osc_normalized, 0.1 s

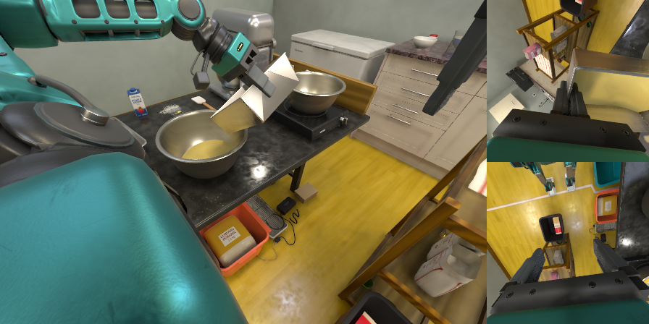R 345 40 460, 0 0 -100, 0 100 0, 94. L 410 384 351, 60 -47 -65, 8 84 -53, 7. Camera 92 66 544, 45 58 -68, 79 -62 0

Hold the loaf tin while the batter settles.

[0.000, 0.000, 0.000, 0.000, 0.000, 0.000, -1.00, -0.006, 0.011, 0.012, -0.022, -0.012, -0.001, 1.00]
